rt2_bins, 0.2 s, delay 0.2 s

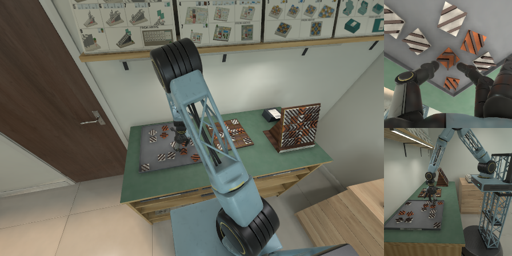R 619 100 66, 0 0 -100, 59 -81 0, 41, tips 0 -33 176, 30 125 157, 0 31 178, -30 125 157. Base. Head -14 47. Camera 17 184 921, 66 -17 -73, -24 -97 0

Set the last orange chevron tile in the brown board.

0 127 128 119 128 128 128 186 128 128 128 128 128 128 128 128 128 128 128 128 128 128 128 128 128
